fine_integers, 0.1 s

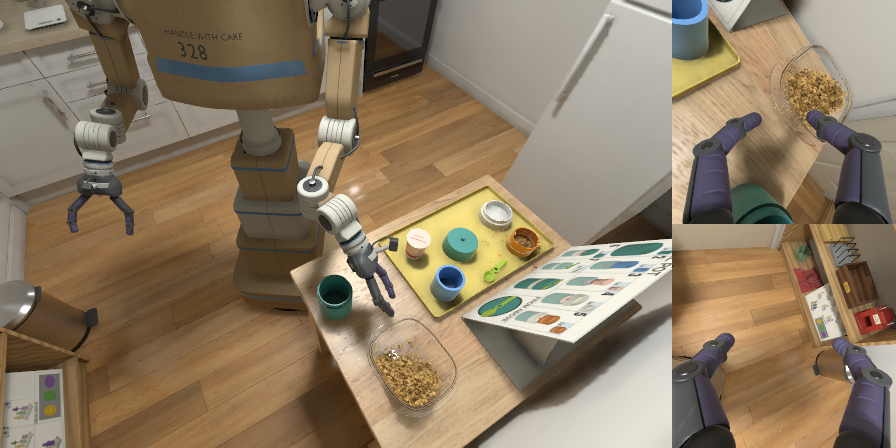R 380 -340 137, 61 -13 -78, 19 -93 31, 106, tips 0 -62 146, 0 61 147. L 521 406 120, 51 54 -67, 84 -14 53, 48, tips 0 32 146, 0 -32 146. Base. Camera 797 317 805, -57 -6 -82, -8 100 -2
37952,-34006,13696,27318,4113,9055,10625,0,-6175,14610,0,6110,14655,52087,40571,12024,-19854,-20586,-12797,4782,0,3245,14615,0,-3197,14643,0,0,0

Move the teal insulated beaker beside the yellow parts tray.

37971,-34010,13688,27320,4112,9058,10614,0,-6147,14553,0,6118,14701,51560,39736,12257,-20988,-19430,-12336,5966,0,4345,14615,0,-4297,14643,-2,2,2
